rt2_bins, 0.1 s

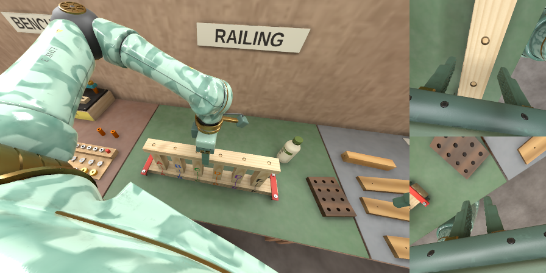R 408 -348 1059, 0 0 -100, -11 -99 0, 21. L 341 144 1028, -1 0 -100, -95 -30 1, 68. Base. Head 28 52. Camera 117 35 1418, 55 29 -78, 47 -88 0

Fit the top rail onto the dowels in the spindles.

0 128 128 128 128 128 128 207 128 136 142 128 128 128 67 128 128 128 128 128
